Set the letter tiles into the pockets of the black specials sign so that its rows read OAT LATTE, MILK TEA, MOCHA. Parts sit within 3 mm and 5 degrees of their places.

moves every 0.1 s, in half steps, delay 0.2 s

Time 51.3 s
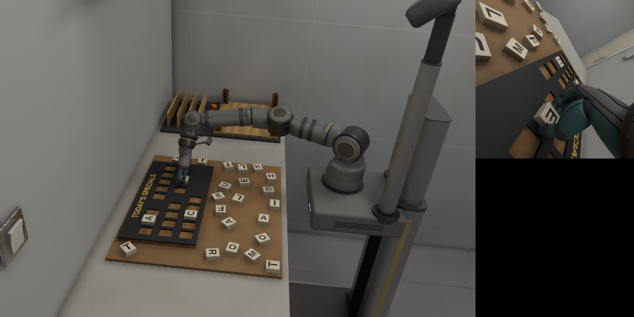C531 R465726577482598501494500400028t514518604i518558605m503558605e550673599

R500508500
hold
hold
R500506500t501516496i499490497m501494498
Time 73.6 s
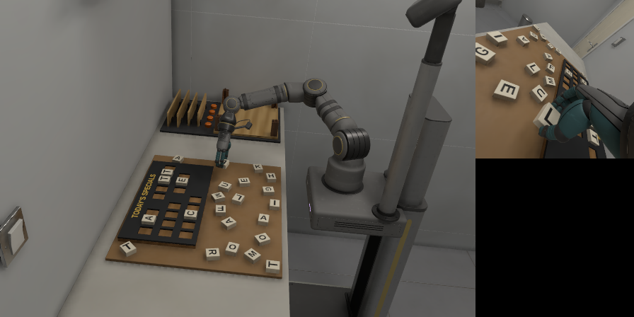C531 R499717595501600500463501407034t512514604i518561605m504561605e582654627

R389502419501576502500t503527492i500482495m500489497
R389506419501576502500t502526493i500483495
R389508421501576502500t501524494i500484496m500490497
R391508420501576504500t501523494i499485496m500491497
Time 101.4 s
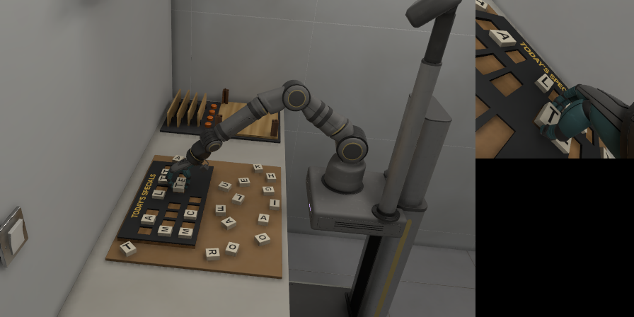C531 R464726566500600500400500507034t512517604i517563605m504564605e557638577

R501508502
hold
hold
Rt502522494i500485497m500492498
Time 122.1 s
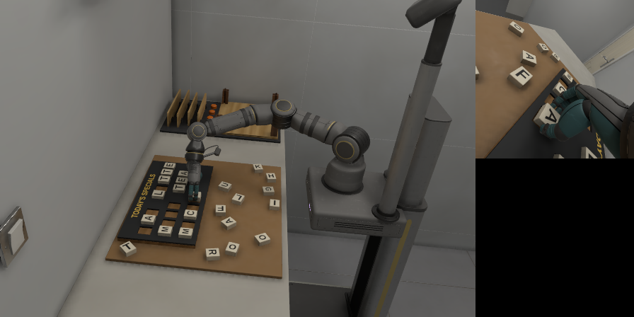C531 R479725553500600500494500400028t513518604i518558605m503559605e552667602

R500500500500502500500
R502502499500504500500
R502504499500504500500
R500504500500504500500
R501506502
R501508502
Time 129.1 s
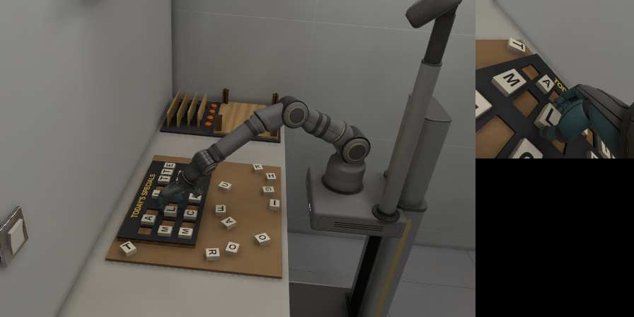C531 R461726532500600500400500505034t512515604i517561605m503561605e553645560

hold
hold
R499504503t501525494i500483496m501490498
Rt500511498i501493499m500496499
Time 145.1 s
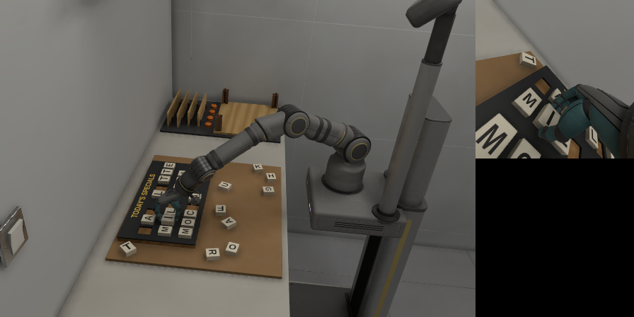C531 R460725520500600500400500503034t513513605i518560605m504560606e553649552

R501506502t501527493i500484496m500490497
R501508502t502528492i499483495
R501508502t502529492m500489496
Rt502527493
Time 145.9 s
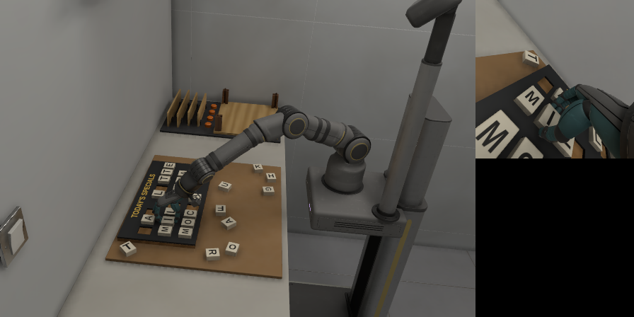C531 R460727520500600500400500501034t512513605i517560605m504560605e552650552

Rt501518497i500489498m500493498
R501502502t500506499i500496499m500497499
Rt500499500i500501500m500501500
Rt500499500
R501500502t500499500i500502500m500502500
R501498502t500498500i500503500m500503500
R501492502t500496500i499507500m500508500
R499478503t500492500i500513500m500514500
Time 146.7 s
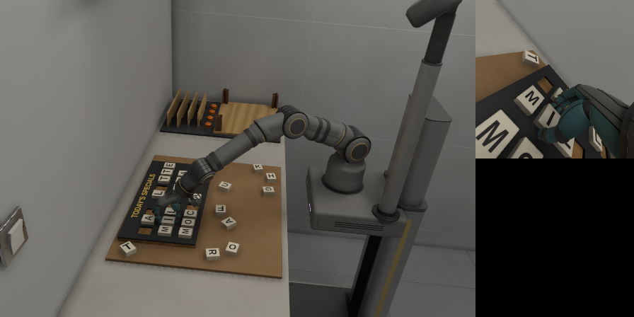C531 R460727521500600500400500501038t512510605i518561605m503561605e552650552

R501464502t500490500i500515500m500514500
R508462503500496500500t501493500i501510500
R520466503500490500500t501497500
R550476506499478498500e527442535
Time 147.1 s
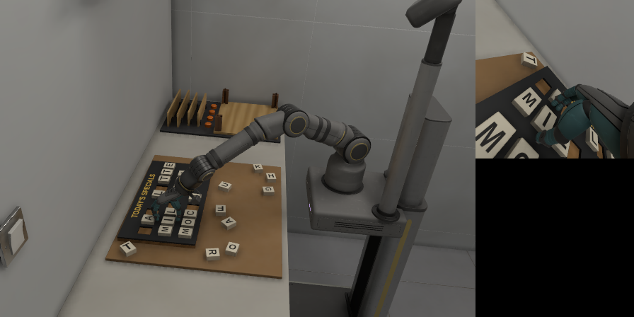C531 R460724521500600500400500501057t512504605i517573606m503573606e553648553

R582484511499466498500e540424547
R613488513498452501500e554414560
R633492516500444500500
R642498517500440500500
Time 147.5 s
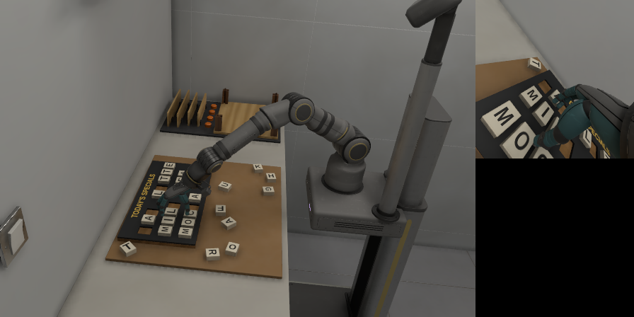C531 R468720521500600500401500489064t513501605i518578606m503578605e558638558

R642508517499440498500
R626518515499446498500
R604526513499454498500
R569528507499468498500
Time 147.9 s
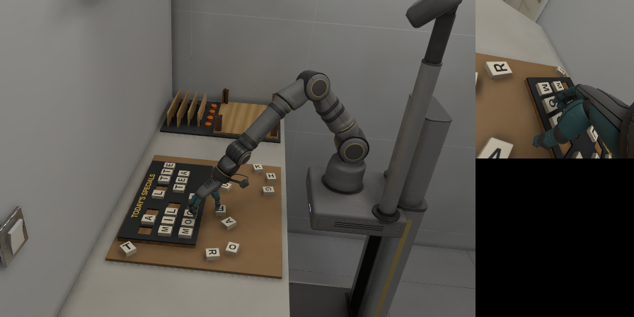C531 R493719525499600500411499454064t513501605i518578606m503578605e569625571

R540528503499482498500
R517524500
R504518500
R501510502
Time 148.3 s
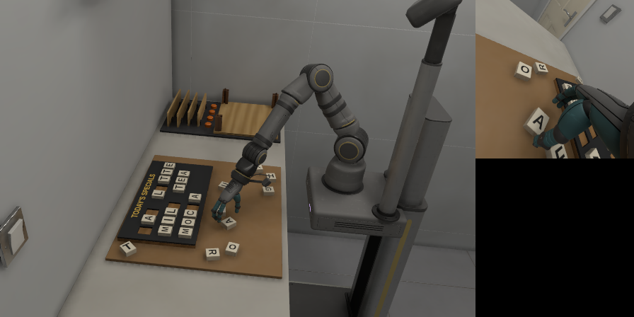C531 R508724526499600500424499435064t513501605i518578606m503578605e572623580

R499504503
hold
hold
R500512500t500502500i500498500m500497500
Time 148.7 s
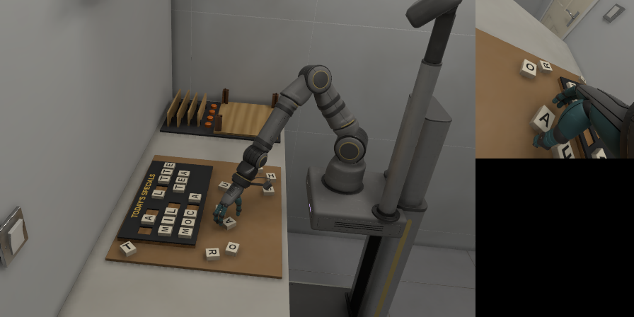C531 R509727526500600500425500434064t513501605i518578606m503578605e571624580

R501526502500498500500t500508500i500493500m500492500
R501526502t500511500i500489500m500488500
R499516503t500511500i500489500m500488500
Rt500510500i500489500m500488500
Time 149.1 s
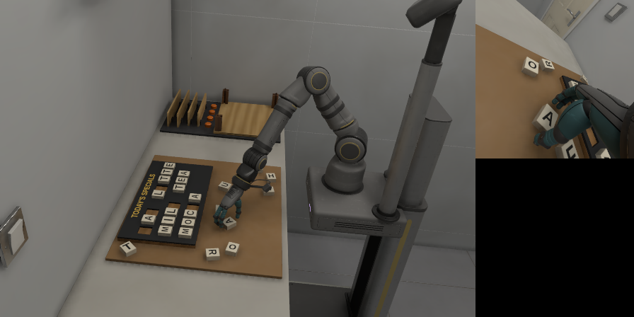C531 R509730526500600500425500434056t513504605i518574606m503573606e570625578

R498498501t500510500i500495500m500494500
R500490500i500494500m500495500
R498478501t500504499i500496499m500498499
R497466503500502500500t501514496i499488497m500493497
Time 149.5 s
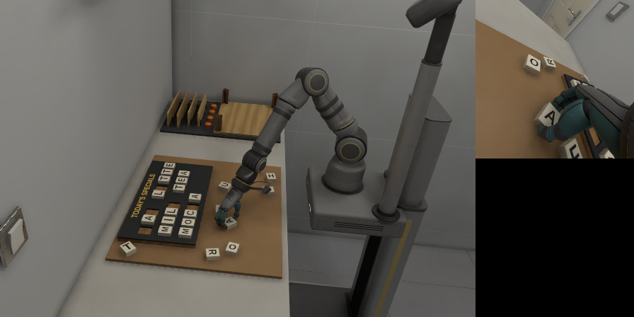C531 R509731526500600500425500434037t513514605i518564606m503563606e568625578

R492456507500504500500t502526493i499482495m500490496
R473452519500510500500t502529492i499482495m500490497
R451454534500518500500t502530491i500480495m501489497
R421462555500528500500t502530491
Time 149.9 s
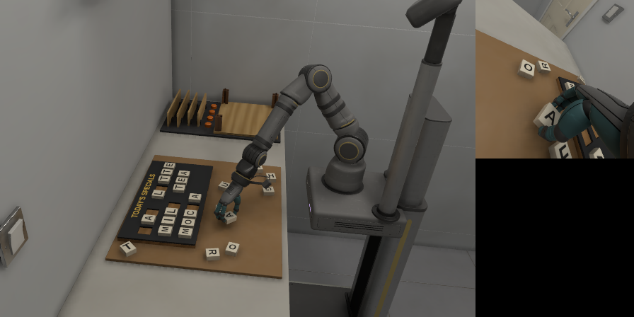C531 R508724527500600500424500435034t513514604i517561605m503561605e571624580

R399472570500536500500
R382482581500542500500m500488497
R377488585500544500500
R377496585500546500500t503528492i498482495m500489497e451544496
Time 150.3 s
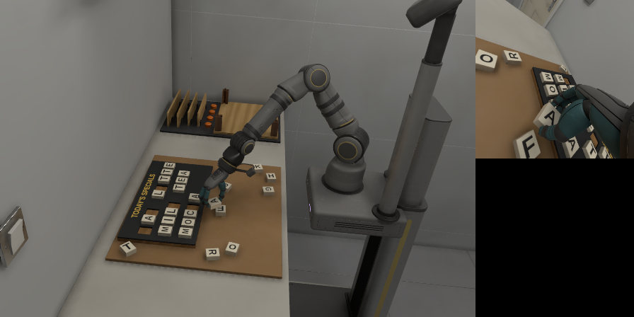C531 R493718537500600500413500450034t513514604i519561606m504561605e571625584

R377502585500546500500t502526493i498483495e446554493
R377508585501546502500t502524494i499484496m500490497e440566489
R379512585501544502500t502523494i499485496m500491497
R392512575501540502500
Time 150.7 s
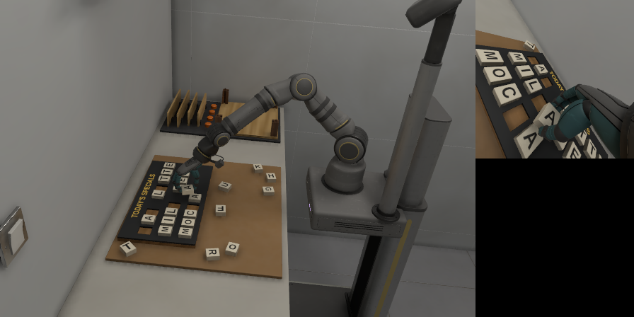C531 R469717553501600499402501478034t513514605i518561606m504561606e562633584

R410512561501534502500t502522495i499486496
R440514539501522502500
R468518521501512502500t502525494i500484496
R487520510t502526493m500491497
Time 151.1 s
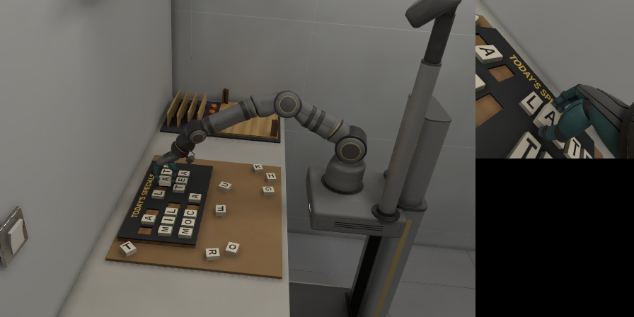C531 R450719566501600499400501502034t513514605i517561605m504561605e551648581

R497522503503502501500t502527492i499483495m500490497
R500520500i499483495
R499516498501500502500t502528492
Ri500482495
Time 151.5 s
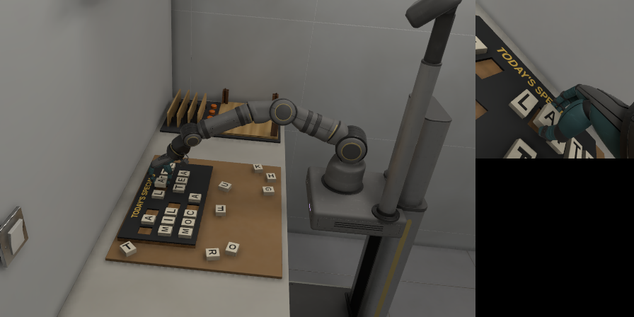C531 R447723568501600500400501506034t513514604i518561605m504561605e548654580

hold
hold
R501500502t502527493i499483495
R501502502500498500500
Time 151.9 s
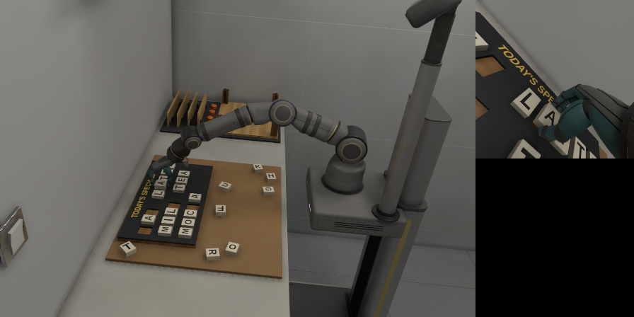C531 R447725567500600500400500506034t513514604i518561605m503561605e548655579

R501504502500494500500
R501506502t502526493i499484495
R501510502
R500510500
R500508500
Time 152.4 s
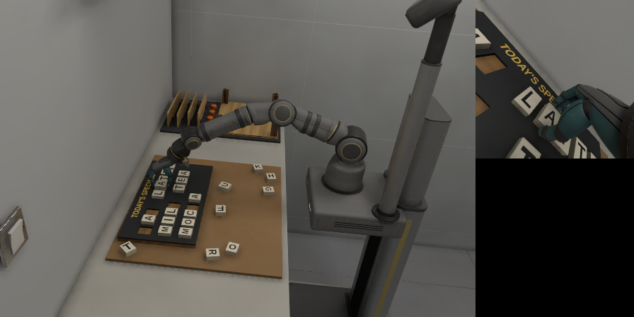C531 R447726568500600500400500503034t513514604i518561605m503561605e548656580

Rt502528492i500483495
R501502502
hold
hold
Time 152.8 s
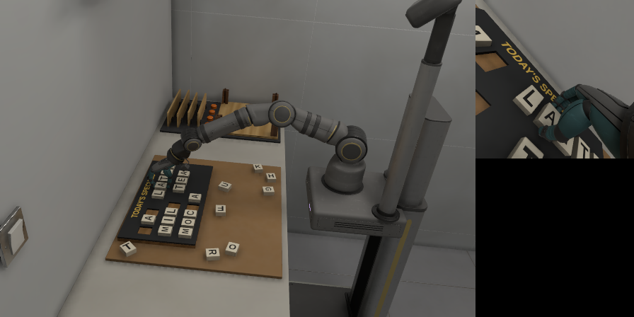C531 R447727568500600500400500503034t513514604i517561605m503560605e548656580

R500506500t501518496i499489497m500493498
R500508500t500504500i500497500m500498500
Rt500499500i500501500m500501500
R501506502t500499500i500502500m500502500
R503502501t500499500i500503500m500503500
R503494501t500498500i500503500m500503500
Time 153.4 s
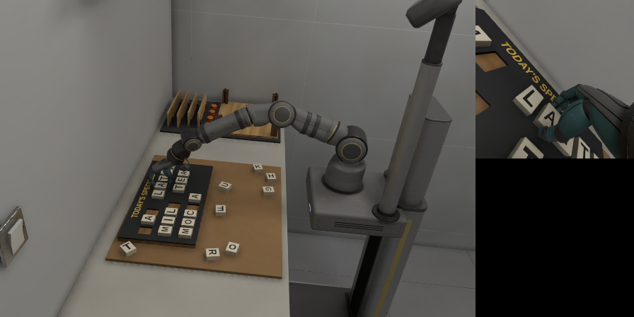C531 R447728568500600500400500503037t513512605i518561605m503561605e547657580

R501470502t500494500i500507500m500508500
R498444501t500490500i500513500m500513500
R500440500t500490500i500513500m500513500
R503456501t500494500
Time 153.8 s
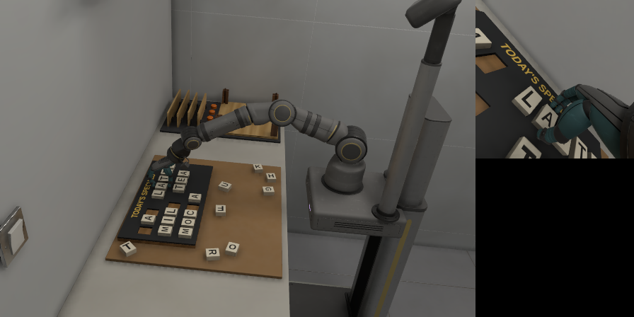C531 R447725568500600500400500503045t513508605i518567605m503567605e548655580

R501482502
R499498503
R498506501
R500508500
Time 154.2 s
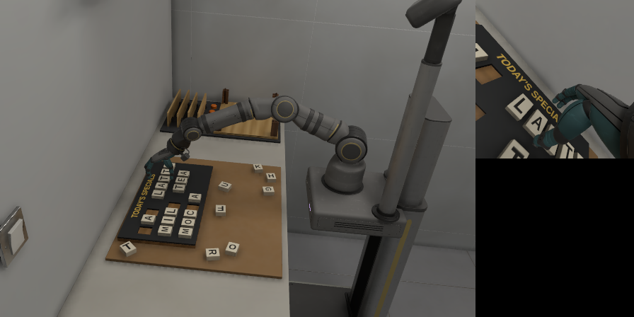C531 R447718568500600500400500503064t513501605i518578605m503577605e549652580

hold
hold
hold
hold
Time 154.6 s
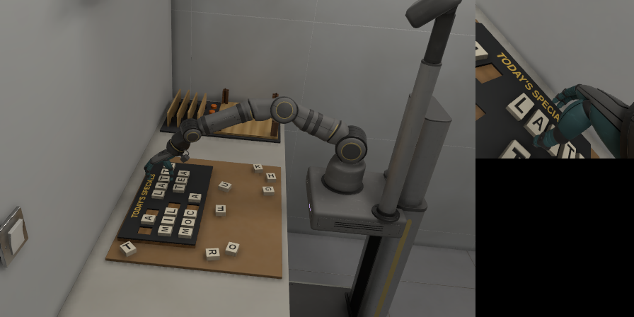C531 R447719568500600500400500503064t513501605i518578605m503577605e549653580

hold
B500503500
B500510500
B500520500
B500531500
B500542500
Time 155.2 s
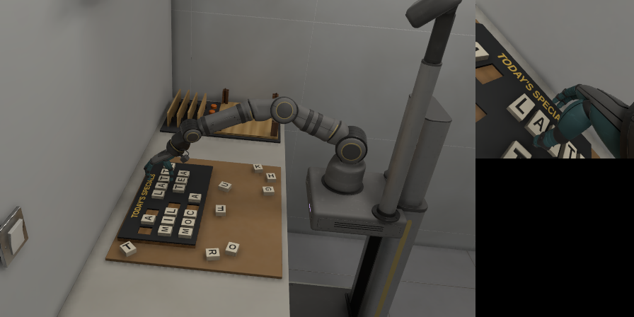C531 R447719566500600500400500503064t513501605i518578605m503577605e549653579

B500550499
B500557499
B500562500
B500565500
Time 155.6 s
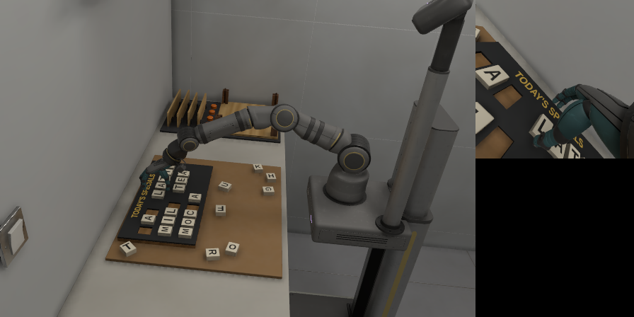C531 R446719550500600500400500503064t513501605i518578605m503577605e548653562

B500567499
B500567499
B500565500
B500561500
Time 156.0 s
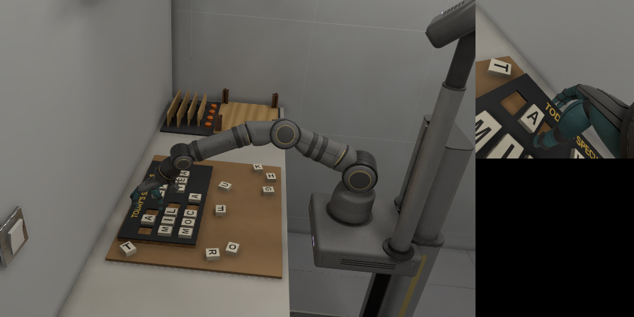C531 R444719525500600500400500503064t513501605i518578605m503577605e546653534

B500555500
B500548500
B500540500
B500530499
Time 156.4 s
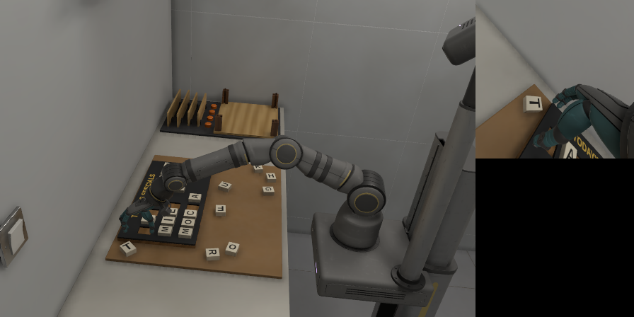C531 R442719495500600500400500503064t513501605i518578605m503577605e544653508

B500519499
B500508500
hold
R501498504
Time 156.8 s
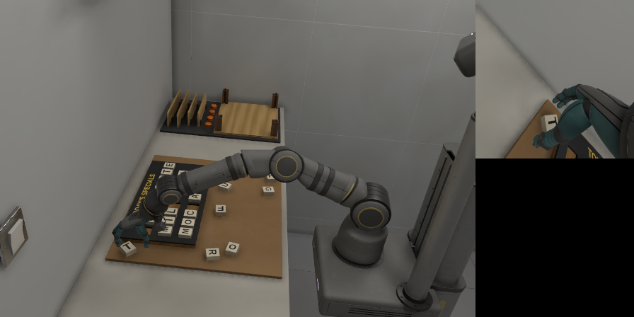C531 R441719482500600500400500504064t513501605i518578605m503577605e543653494

hold
hold
hold
hold
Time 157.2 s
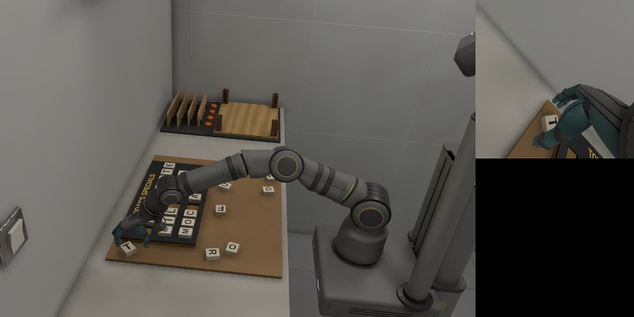C531 R441719482500600500400500503064t513501605i518578605m503577605e543652494

R505502507500502500500
R512504515500504500500
R530506533500512500500
R552508555500518500500
R575504580500528500500
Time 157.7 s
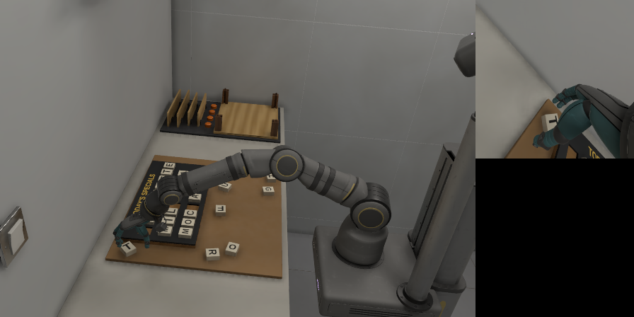C531 R442720483500600500400500505064t513501605i518578605m503578605e543651494

R590500596500534500500
R598494605500536500500
R600492607499538498500
R600492607499538498500
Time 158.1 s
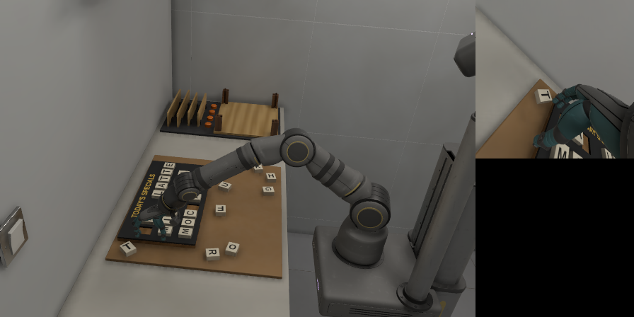C531 R454720496499600500402499520064t513501605i518578605m503578605e551639497

R600492607499538498500
R600492607501538497500
R600492607501538497500
R600494605502538499500
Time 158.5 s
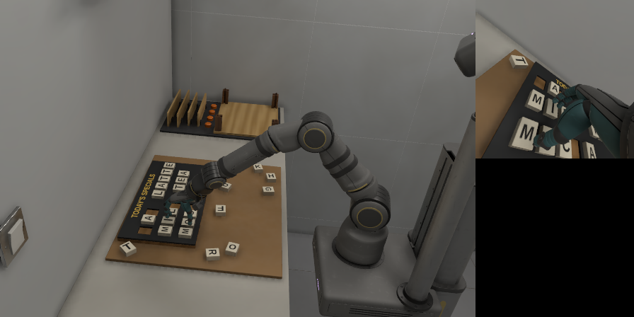C531 R472719516499600499410500543064t513501605i518578605m503578605e561627496

R600496607500536500500
R600500605499536498500
R598502607499538498500
R598504605501538497500
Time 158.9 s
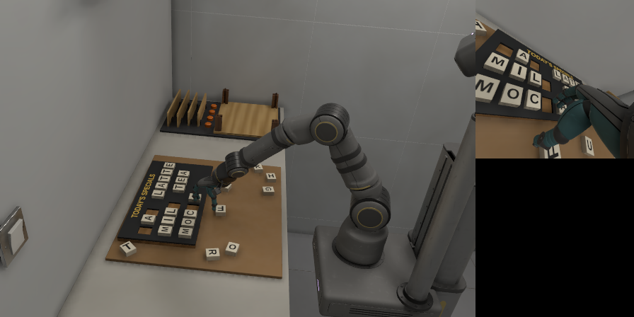C531 R491718536499600500423500564064t513501605i518578605m503578605e569622496

R598504607502538499500
R600506605502538499500
R600506607500538500500
R598508607500538500500
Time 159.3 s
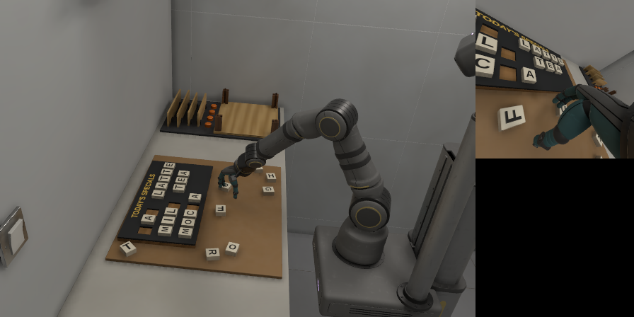C531 R510719556500600500441500581064t513501605i518578605m503578605e573620499

R598508607500536500500
R598508605501536497500
R596508602501536497500e514516552
R585512591500532500500e511518549
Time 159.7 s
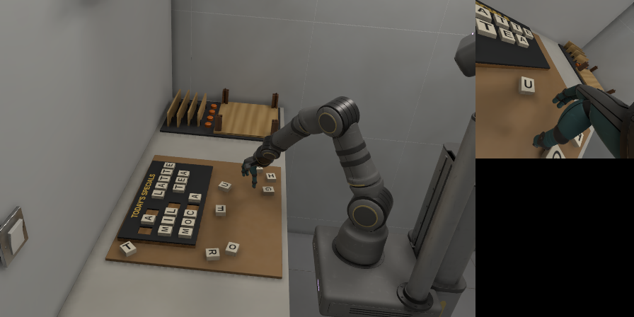C531 R529720576499600500463500593064t513501605i518578605m503578605e575621505

R571518575500528500500e507520545
R546522551500518500500
R524522527502510499500
R509518512
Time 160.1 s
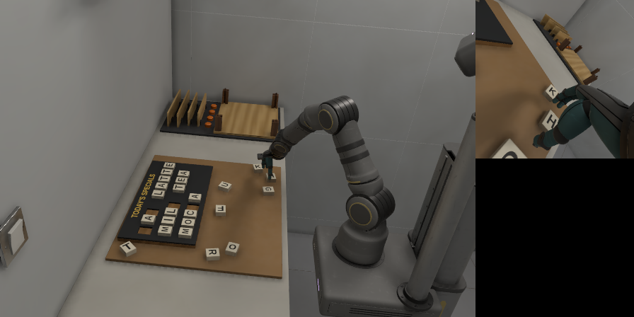C531 R544722592500600499481501598064t513501605i518578605m503578605e577624515

R501512502
R500508500
hold
hold
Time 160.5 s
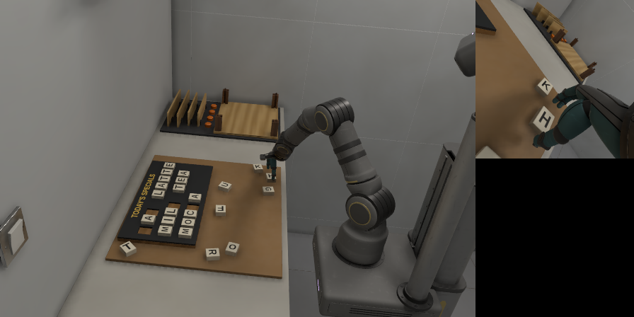C531 R548726598500600500487500599064t513501605i518578605m503578605e575627517

hold
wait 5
R499512498t500505500i500494500m500494500
R499524498t500511500i500489500m500489500
R499526498t500512500i500488500m500488500
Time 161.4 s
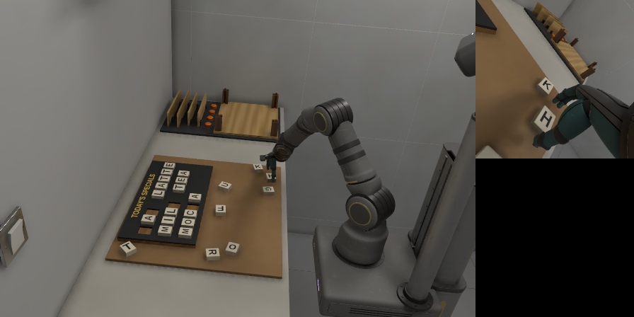C531 R548727598500600500487500599064t513501605i518578605m503578605e575627517

R500516500t500511500i500488500m500488500
R500506500t500510500m500493500
R500500500t500508500m500495500
R499492498t500503499m500498499
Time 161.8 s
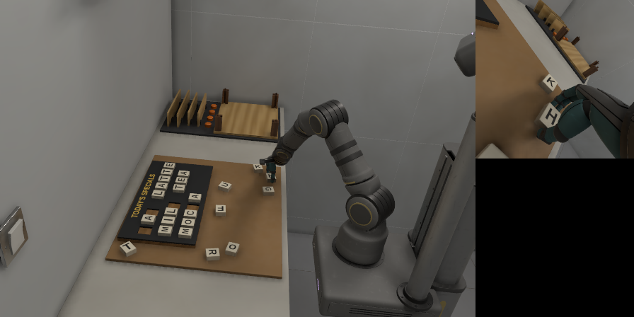C531 R548731597500600500487500599041t513512605i518565605m503565605e572629518

R499480498t501514497i499490498m500495498
R497466499t502525493i499483495m500491497
R491456495500496500500t502528492i499481495m500490497
R473452481500486500500t502529491i499479494m501488497
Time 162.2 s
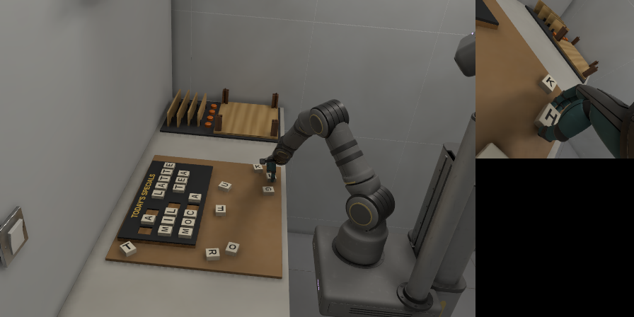C531 R548729597500600500487500599036t513514605i518563605m503563605e573628518

R451454463500472500500t502529491
R423462440500456500500
R401474425500444500500m500489497
R386482414500436500500
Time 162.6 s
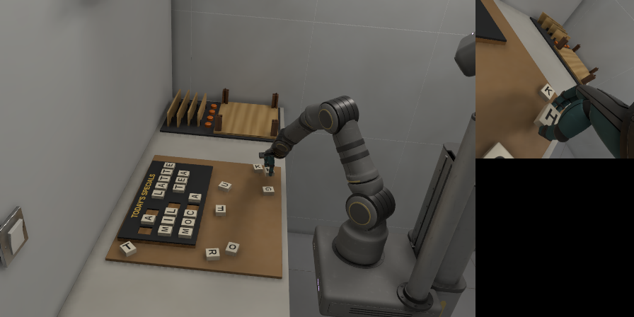C531 R544721594500600500479500598034t513515604i517561605m504562605e578624515

R380486408498434501500
R377490407498432501500
R377494407498432501500
R378502409500432500500
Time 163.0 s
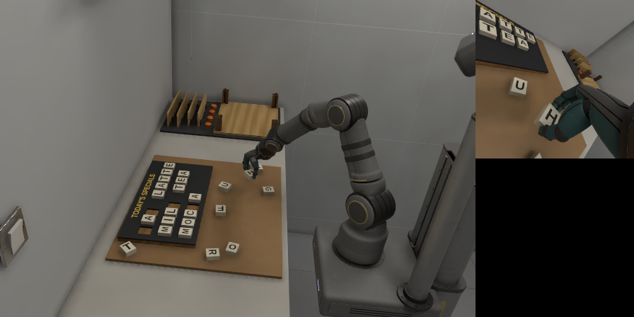C531 R524717579500600500444500583034t513515604i517561605m503561605e582621513

R378508409498432501500
R378512409498432501500
R383514411499434503500
R395512419499442503500
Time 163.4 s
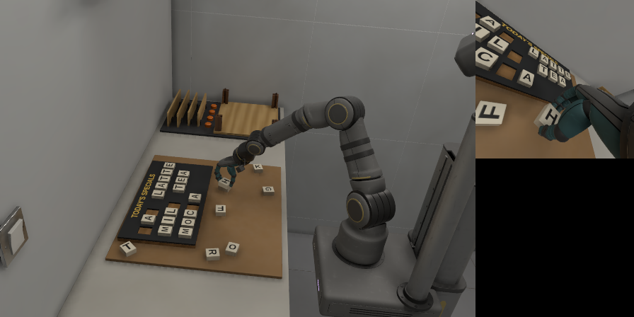C531 R502717561501600500414501550034t513515604i517561605m503561605e582625520

R413512433499452503500
R442514456498468501500i500481495
R466520475498482501500
R487524490500492500500t501528492
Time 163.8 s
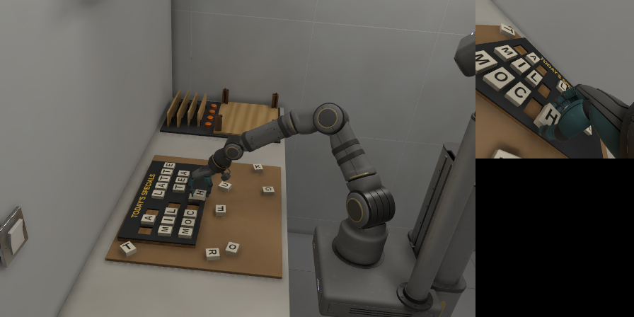C531 R482719546500600500401500514034t513515604i517561605m503561605e576636529

R496526495
R500522500
R500516500t501527492i500482495m500490497
Rt501526493
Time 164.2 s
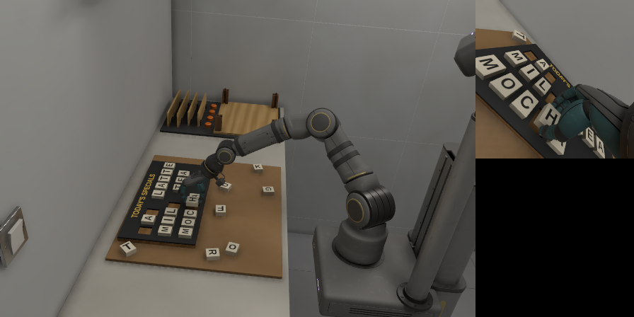C531 R478723542500600500400500506034t513515604i518561605m503562605e573641531

Rt501525493i499483495
hold
Rt502525493
hold
